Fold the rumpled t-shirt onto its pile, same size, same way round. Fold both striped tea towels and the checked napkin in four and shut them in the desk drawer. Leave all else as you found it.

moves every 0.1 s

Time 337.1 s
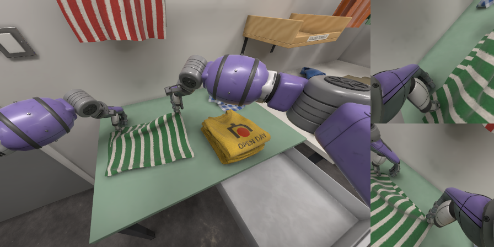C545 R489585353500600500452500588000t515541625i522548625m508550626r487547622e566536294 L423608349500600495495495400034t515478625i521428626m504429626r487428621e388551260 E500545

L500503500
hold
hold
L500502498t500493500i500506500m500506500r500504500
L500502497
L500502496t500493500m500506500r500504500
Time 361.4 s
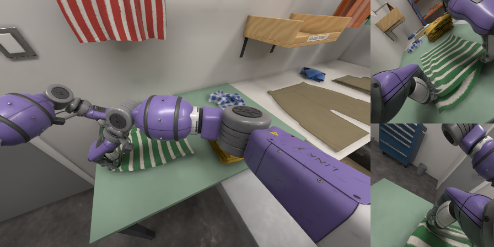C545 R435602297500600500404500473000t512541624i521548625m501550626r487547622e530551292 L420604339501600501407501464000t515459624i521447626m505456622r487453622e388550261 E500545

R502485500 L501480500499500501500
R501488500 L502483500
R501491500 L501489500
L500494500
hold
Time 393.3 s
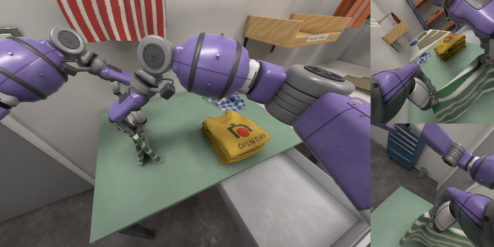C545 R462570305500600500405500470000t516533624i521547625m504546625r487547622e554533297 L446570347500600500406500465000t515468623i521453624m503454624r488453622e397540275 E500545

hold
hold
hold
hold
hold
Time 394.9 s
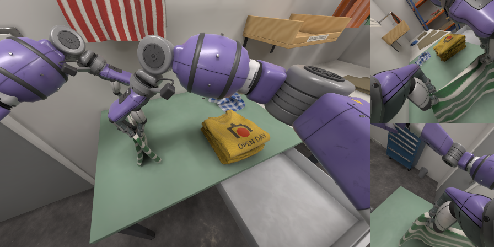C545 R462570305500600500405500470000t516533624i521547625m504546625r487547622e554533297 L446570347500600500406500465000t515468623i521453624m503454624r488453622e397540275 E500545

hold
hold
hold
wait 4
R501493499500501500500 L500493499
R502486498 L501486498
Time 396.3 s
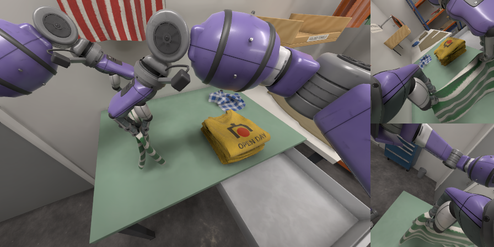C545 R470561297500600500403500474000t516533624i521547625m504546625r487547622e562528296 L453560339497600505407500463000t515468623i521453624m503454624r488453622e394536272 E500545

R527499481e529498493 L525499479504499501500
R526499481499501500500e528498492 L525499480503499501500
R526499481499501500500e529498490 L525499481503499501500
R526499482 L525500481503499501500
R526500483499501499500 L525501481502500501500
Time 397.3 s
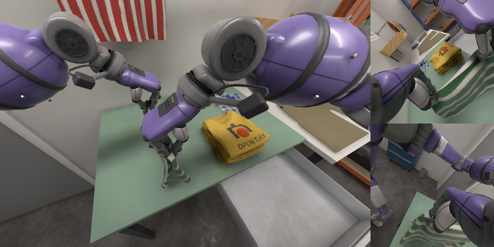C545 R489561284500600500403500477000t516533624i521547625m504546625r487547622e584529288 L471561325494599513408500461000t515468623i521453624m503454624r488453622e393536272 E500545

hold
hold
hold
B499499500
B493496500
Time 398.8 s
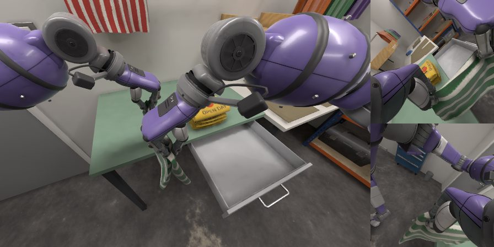C545 R489561284500600500403500477000t516533624i521547625m504546625r487547622e582529291 L471561325494599513408500461000t515468623i521453624m503454624r488453622e392536274 E500545

B467482500
B479488500
B490494500
B499497500
B503496500
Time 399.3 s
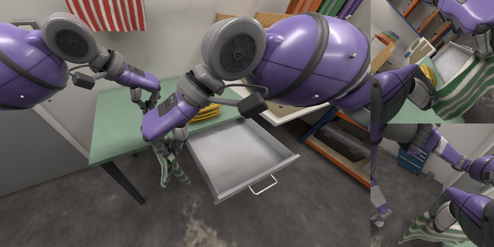C545 R489561284500600500403500477000t516533624i521547625m504546625r487547622e584529288 L471561325494599513408500461000t515468623i521453624m503454624r488453622e393536272 E500545

B503491500
B503486500
B504481500
B506477500
B507474500
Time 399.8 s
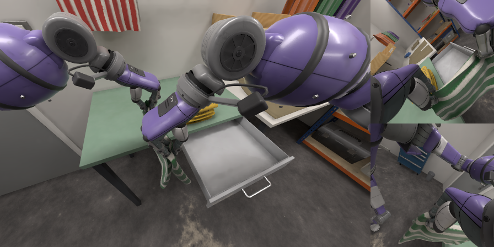C545 R489561284501600500403500477000t516533624i521547625m504546625r487547622e583529288 L472561325495599513408500461000t515468623i521453624m503454624r488453622e392536271 E500545

B508471500
B509469500
B510465500
B510463500
B510462500
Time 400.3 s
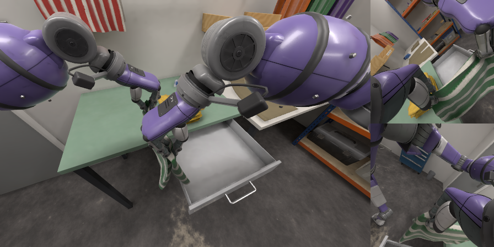C545 R489561284500600499403500477000t516533624i521547625m504546625r487547622e582528287 L471561325495599513408500461000t515468623i521453624m503454624r488453622e391536271 E500545

B510462500
B511461500
B511461500
B511462500
B510462500
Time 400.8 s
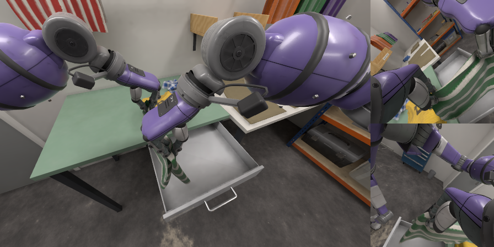C545 R489561284500600499403500477000t516533624i521547625m504546625r487547622e582528287 L471561325494599513408500461000t515468623i521453624m503454624r488453622e391536271 E500545

B510465500
B509466500
B508470500
B508473500
B507475500
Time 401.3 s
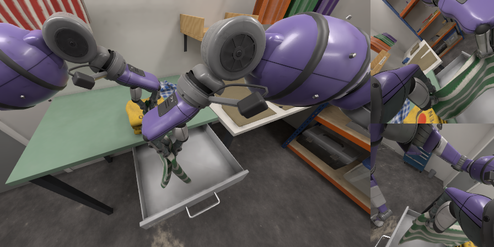C545 R489561284500600500403500477000t516533624i521547625m504546625r487547622e582529288 L471561325494599513408500461000t515468623i521453624m503454624r488453622e392536271 E500545

B506479500
B505483500
B504487500
B502492500
B501496500
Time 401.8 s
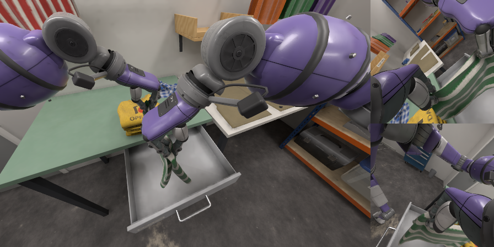C545 R489561284500600499403500477000t516533624i521547625m504546625r487547622e583528288 L471561325494599513408500461000t515468623i521453624m503454624r488453622e393536271 E500545

L499500500
hold
hold
hold
hold
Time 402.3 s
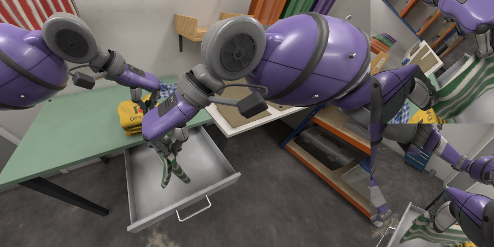C545 R489561284500600499403500477000t516533624i521547625m504546625r487547622e584529288 L471561325495599513408500461000t515468623i521453624m503454624r488453622e393536272 E500545

R500500500 L500500500
hold
hold
hold
hold
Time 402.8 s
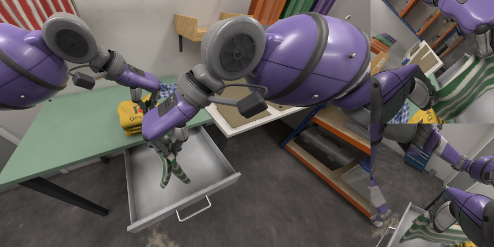C545 R489561284500600499403500477000t516533624i521547625m504546625r487547622e584529288 L471561325495599513408500461000t515468623i521453624m503454624r488453622e393536272 E500545

hold
hold
hold
hold
hold
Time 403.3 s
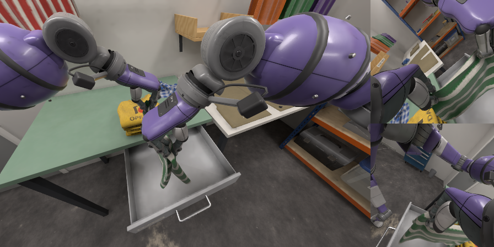C545 R489561284500600499403500477000t516533624i521547625m504546625r487547622e584529288 L471561325495599513408500461000t515468623i521453624m503454624r488453622e393536272 E500545

hold
hold
hold
hold
R506500500 L506500501
R513500501 L512500501
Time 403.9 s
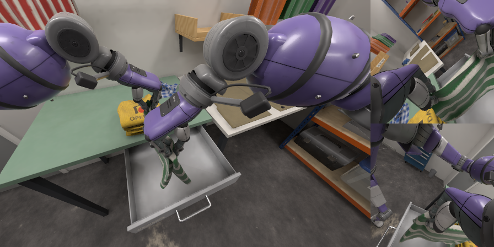C545 R491561284500600499403500477000t516533624i521547625m504546625r487547622e585529288 L473561325495599513408500461000t515468623i521453624m503454624r488453622e394536272 E500545

R520501502 L520501502501500500500
R525501503 L525502503
R528502504 L528503504501500501500
R529502505 L528503505
R528502505 L528504505501500500500
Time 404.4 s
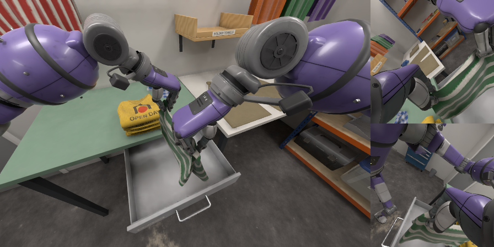C545 R504562286500600500403500477000t516533624i521547625m504546625r487547622e595531280 L486562327494599514408500461000t515468623i521453624m503454624r488453622e402536280 E500545

R527503506 L527505506502500500500
R526504506e520502482 L526505506
R526504508e517500483 L526505507
R526504508e516501483 L526507508501499500500
R526505509 L526508509
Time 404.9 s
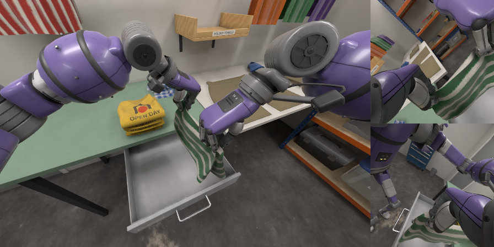C545 R517564290500600500403500477000t516533624i521547625m504546625r487547622e605533271 L499565330493599515408500460000t515468623i521453624m503454624r488453622e414538288 E500545

R525506510 L525508509
R525507510 L524510510e522500510
R524508510 L524512510
R522508509 L523513510
R522509510 L522515510
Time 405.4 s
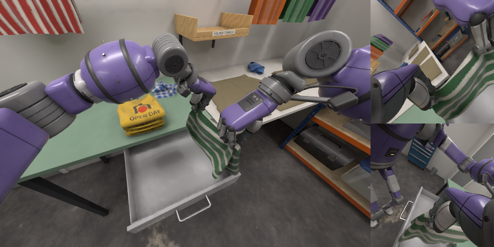C545 R531568295500600499403500477000t516533624i521547625m504546625r487547622e611535263 L513571336493599515408500460000t515468623i521453624m503454624r488453622e426539292 E500545

R520511510 L519517509
R516512511 L515520511
R510513513 L510522512
R505515515 L505523514
R502517514e497503504 L502524514
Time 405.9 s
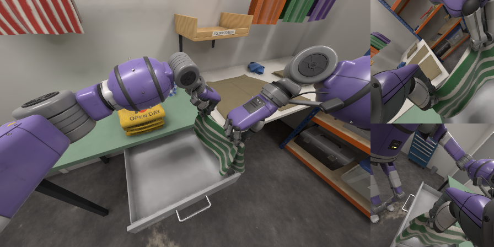C545 R537575302500600499403500477000t516533624i521547625m504546625r487547622e612538262 L520582342493599515408500460000t515468623i521453624m503454624r488453622e434544294 E500545

R500521510 L500522511
R500525505 L500520506
R500529501 L500517503
R500528500 L500513501
R500522500 L500508501
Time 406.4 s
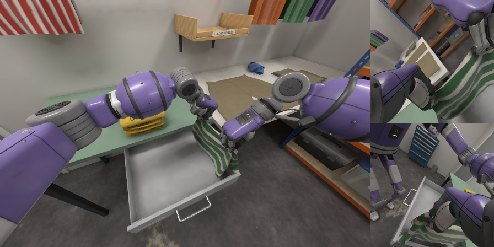C545 R537589304500600499403500476000t516533624i521547625m504546625r487547622e611542262 L520591345493599516408500460000t515468623i521453624m503454624r488453622e435549293 E500545

R500517500 L500505501
R500508500 L500502500
hold
hold
hold
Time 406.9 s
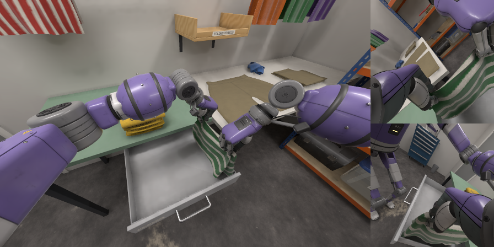C545 R537592304500600499403500477000t516533624i521547625m504546625r487547622e611544262 L520592345493599516408500460000t515468623i521453624m503454624r488453622e435550293 E500545

R500500500
hold
L499500500
hold
hold
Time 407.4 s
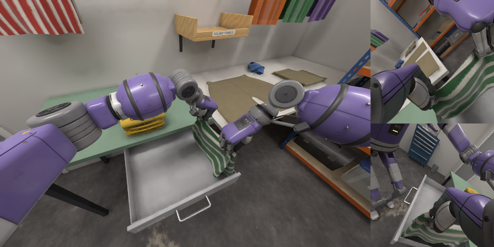C545 R537592304500600500403500477000t516533624i521547625m504546625r487547622e611544262 L519592345493599516408500460000t515468623i521453624m503454624r488453622e435550293 E500545

hold
hold
hold
hold
hold
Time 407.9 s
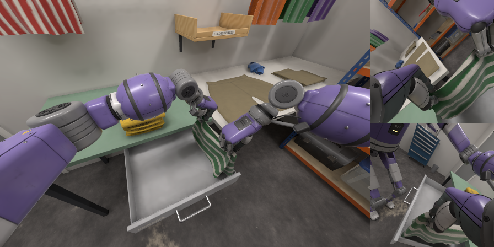C545 R537592304500600499403500477000t516533624i521547625m504546625r487547622e611544262 L519592345493599516408500460000t515468623i521453624m503454624r488453622e435550293 E500545

hold
hold
hold
R496502500501499500500 L496501501
R491505500 L491504501
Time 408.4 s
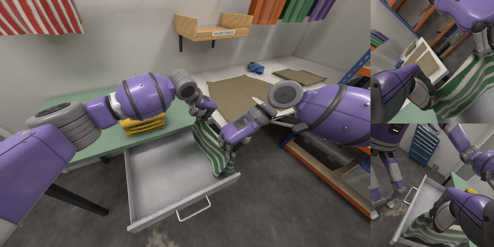C545 R537592304500600500403500476000t516533624i521547625m504546625r487547622e611544262 L519592345493599516408500460000t515468623i521453624m503454624r488453622e435550293 E500545

R486508498500498500500 L485507499
R483509496500498499500 L481508497501501499500
R481509494501498498500e492502511 L480508494501501498500e477504492
R480509492501499497500 L480509493501501497500e476505491
R481510492501500496500 L481510492502501496500e476508488
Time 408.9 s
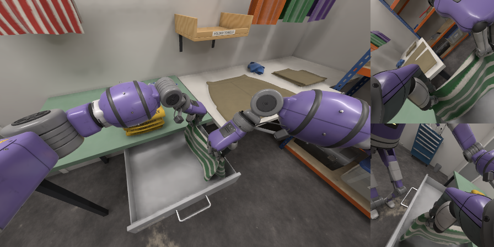C545 R527597301504600501404504473000t516533624i521547625m504546625r487547622e607546267 L509597342497598518408504461000t515468623i521453624m503455624r488453622e425552289 E500545

R482512491501500495500 L482512492502501495500e476510486
R483513492502500494500 L483514493502501495500
R484514493502500494500 L484515493502501495500
R484515493502500494500 L484515493502501494500
R484517493501500494500 L484517493502501494500
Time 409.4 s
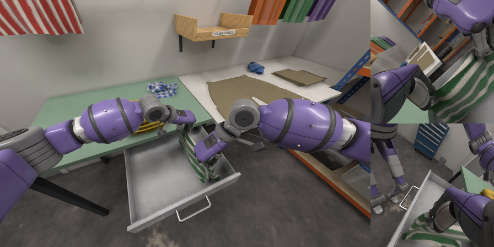C545 R519604298514599504405514473000t516533624i521547625m504546625r487547622e600549273 L501604339506598521408514463000t515468623i521453624m503454624r488453622e413558281 E500545

R485517493501501494500 L484517494502501494500
R486516494502501495500 L485516494503501495500
R486517493502500495500 L486517494503501495500
R486517494502500495500 L486517494502501495500
R486518494501500495500 L486519495502501495500
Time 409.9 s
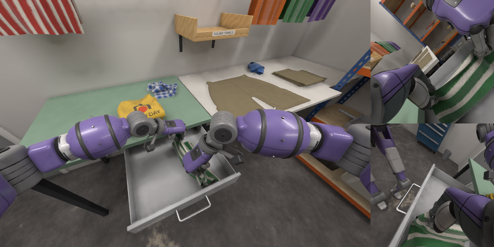C545 R511614295525597507407525474000t516533624i521547625m504546625r487547622e592553279 L493614335517595526410525466000t515468623i521453625m503454624r488453622e405563273 E500545

R487518494501500495500 L486519495502501496500
R487518494501500495500 L487519494502501496500
R487517494502500496500 L486518494502501496500
R486517494502500496500e482507508 L486517494501500496500
R486517494501500496500 L485517494501500496500
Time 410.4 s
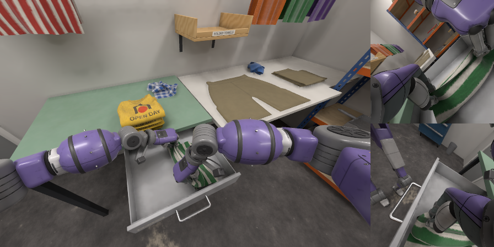C545 R505622292532594509409533475000t516533624i521547625m504546625r487547622e582558283 L487622333524593528411532467000t515468623i521453625m503455624r488453622e399566266 E500545

R486516494501500497500 L485516494501501497500
R485515493501500498500 L485516494501501498500
R487512494501500498500 L488512495501500498500
R491508496 L491508496501500499500e496503492
R496505497 L495505498e498501497
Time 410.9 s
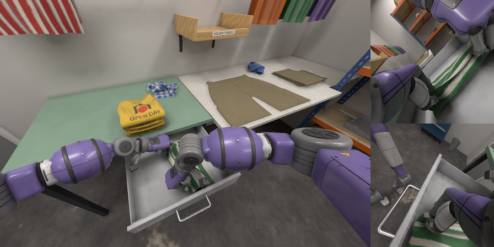C545 R498629289536593510411538475000t516533624i521547625m504546625r487547622e574562285 L480629330528591530412537469000t515468623i521453625m503455624r488453622e397569260 E500545

R499502499 Le500500499
hold
hold
hold
R499500499 L498500499
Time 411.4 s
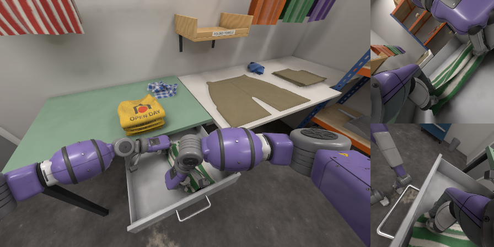C545 R498630289536593510411537475000t516533624i521547625m504546625r487547622e573562285 L480630330528591530412537469000t515468623i521453625m503455624r488453622e397569260 E500545

R497500498500500499500 L495500498500501499500
R494501497 L492501497
R493501497500500499500 L490501497501500499500
R493501497 L489501496
R493501497500500499500 L489500496501500499500
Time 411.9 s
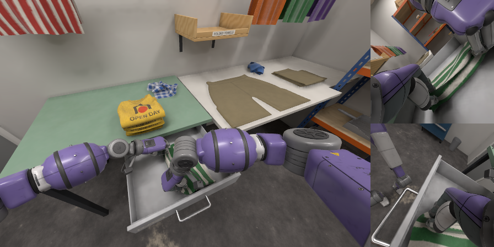C545 R494630287537592510411539475000t516533624i521547625m504546625r487547622e570563286 L475630328529591530413538469000t515468623i521453625m503455624r488453622e394570256 E500545

R493501497 L489500495
R493501497 L489501495
R493500496501500499500 L489500496500500499500
R493500497 L489501496
R494500497 L491501497501500499500
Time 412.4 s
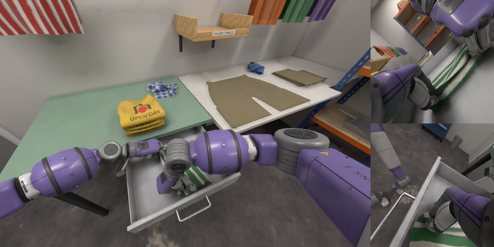C545 R491630286539592511412540475000t516533624i521547625m504546625r487547622e566564287 L470630325531590530413540470000t515467623i521453625m503455624r488453622e392570251 E500545

R496501498500501499500 L493501498
hold
hold
hold
R503494500499500502500 L503495502499500502500
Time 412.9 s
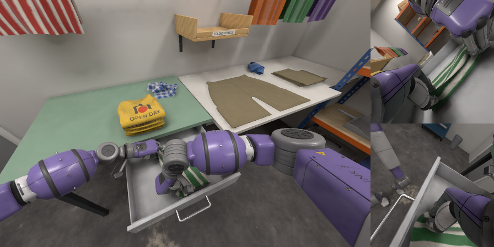C545 R490630286539591511412541476000t516533624i521547625m504546625r487547622e564565287 L469630324531590531413540470000t515467623i521453625m503455624r488453622e391571249 E500545

R506487501499501504500 L507490503498500503500e497484515
R510480503499501506500 L511484505498499505500e498477521
R513475504498502507500 L514481506497499507500e500474525
R515472505498502508500 L517478507497499508500
R516473506498502508500 L518478507497499508500
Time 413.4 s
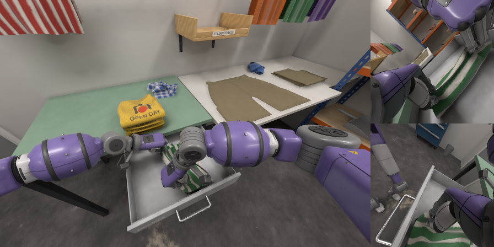C545 R494620287529595508408530477000t516533624i521547625m504546625r487548622e575560286 L474623326522594527410530467000t515467623i521453625m503455624r488453622e391560259 E500545

R517473506498501507500 L519478508498498507500
R517475506498501506500 L519479508498498506500
R518475506498501505500e524484492 L519479508498499506500
R519475507498501505500 L519479509498499505500
R519477508499500505500 L520480508498499505500
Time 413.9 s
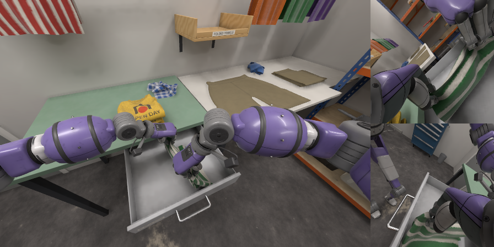C545 R504606291517598504404518477000t516533624i521547625m504546625r487548622e589553281 L484611330510597523409518464000t515467623i521453625m503455624r488453622e397557268 E500545

R519477508499500505500 L521481509498499505500
R521479508499500505500 L523481510498499505500
R522481509498500505500 L523483510498499505500e522491523
R523484510498500505500 L525485511499499505500e524490523
R525486510499500504500 L526488511499499505500
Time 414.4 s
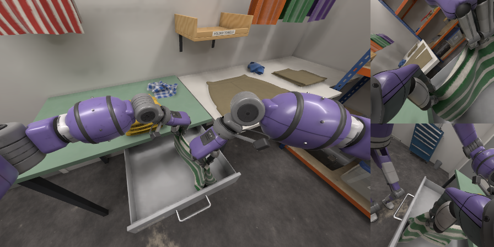C545 R514596295509600502403509476000t516533624i521547625m504546625r487547622e600548274 L495603335502598520408509462000t515467623i521453625m503455624r488453622e408554280 E500545

R525488510499501503500 L526490511498499504500
R526490511499501503500 L527491512498500503500
R526492511499500503500 L527492512499500503500
R526493511499500503500 L528494513500499503500
R526495511499500503500 L528496513500499503500
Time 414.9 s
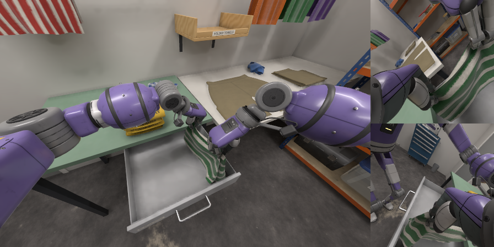C545 R528590301502600500403502477000t516533624i521547625m504546625r487547622e608545266 L511598341495599516408502460000t515467623i521453625m503455624r488453622e423551289 E500545

R527498512500500502500e510494488 L528498512499500503500
R528500512500500501500e509494489 L528500512
R527501511e507496491 L527502512
R521502509 L521503509
R515502507 L514502507
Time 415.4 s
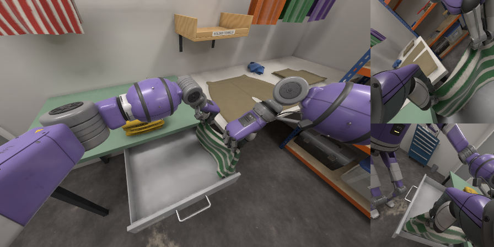C545 R541591307500600500403500476000t516533624i521547625m504546625r487547622e612544261 L523598347493599515408499460000t515467623i521453625m503455624r488453622e440550294 E500545

R508502503 L507501504
R503501501
hold
hold
hold
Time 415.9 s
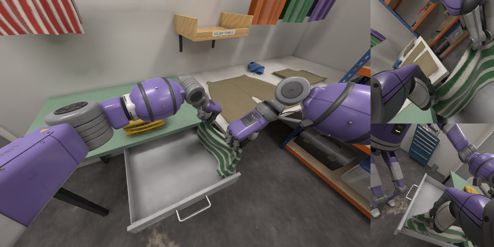C545 R543591308500600500403500477000t516533624i521547625m504546625r487547622e612544260 L525598348493599516408500460000t515467623i521453625m503455624r488453622e442550294 E500545

hold
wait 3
R497499499 L497503499
R494498498 L494507497
R489498496 L489510495
R485498495 L486511494
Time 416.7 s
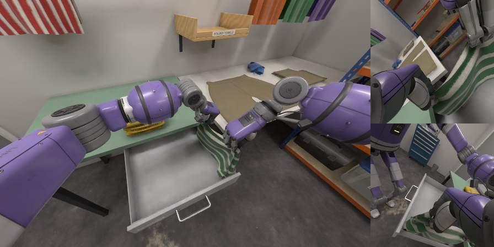C545 R540591307500600500403500476000t516533624i521547625m504546625r487547622e611544261 L523601346493599516408500460000t515467623i521453624m503455624r488453622e439552293 E500545

R483499493500500499500 L483509493501500499500
R482501492501500498500 L482507492501500498500e477504494
R481502491501500498500 L481507493501500497500e476503493
R481503491501501497500 L481506494501501497500
R481505491501501496500 L481507493502501497500
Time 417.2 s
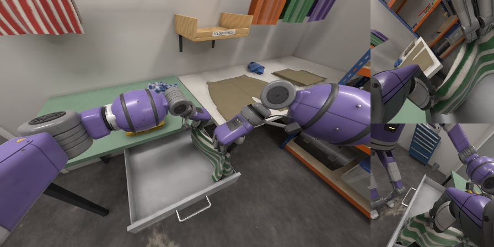C545 R531592303504600501403504477000t516533624i521547625m504546626r487547622e608545265 L514605342497598517408504461000t515468623i521453624m503455624r488453622e428554290 E500545

R481507491501500496500 L480508493502501497500
R482509492501500496500 L481509494502501496500
R483510492501500495500e490501512 L482509495502501495500
R484511492501500495500e489501512 L483509495502501495500
R484512493501500495500e488503512 L484510496502501495500
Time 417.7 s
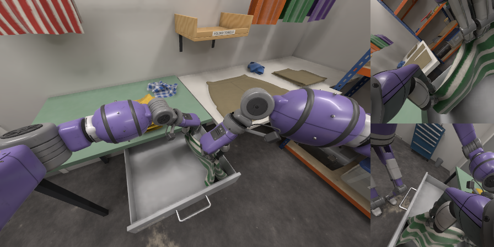C545 R522596299512599503404513477000t516533624i521547625m504546626r487547622e603546271 L505609339505598521408513463000t515467623i521453625m503455624r488453622e417558283 E500545

R485514493501500494500 L485511496503501495500
R485515493502500493500 L486512496503501494500
R486514493502501493500 L487511497503501494500
R486515493502501494500 L487512497502501494500
R487516494501500495500 L488512497502501495500
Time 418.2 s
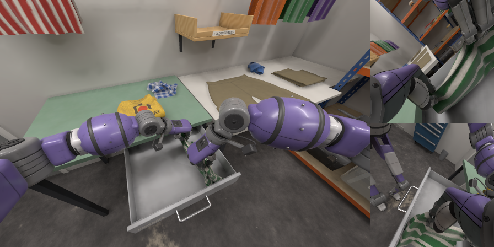C545 R514604296523597506406524478000t516534624i521547625m504546626r487547622e595549278 L499614336516596525409524465000t515467623i521453625m503455624r488453622e409562277 E500545

R487516494501500495500 L488512497503501495500
R487516494501500495500 L488512497503501495500
R487516494501500495500 L488512497502500495500
R487517494501500494500 L488512497502500496500
R488517494501500495500 L489511497502501496500
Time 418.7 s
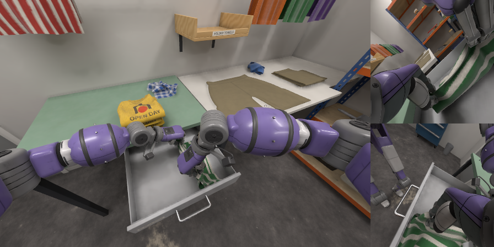C545 R508612294532594507408533478000t516534624i521547625m504546626r487547622e586554283 L493620335524593528411533467000t515467623i521453625m503455624r488453622e403564271 E500545

R487517494501500496500 L490511496502501496500
R488516494501500497500 L491510496501501497500e494499495
R488517494501500498500 L491510497501501498500
R488516494501500498500 L490509498501500499500
R487516495 L491509497501500499500
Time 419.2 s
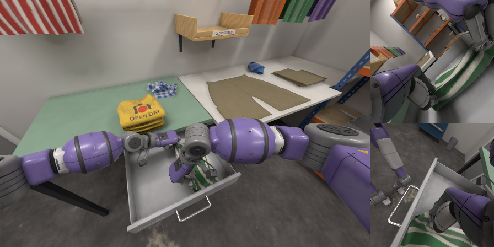C545 R501621291537592509410539478000t516534624i521547625m504546625r487547622e577559285 L488626333529591530413538469000t515467623i521453625m503455624r488453622e400565267 E500545

R487516495500500499500e486507503 L492508496
R488516494500500499500 L492508496500500499500
R489515495501500499500 L492507496500500498500
R490513496 L494506497
R493509497 L495505498
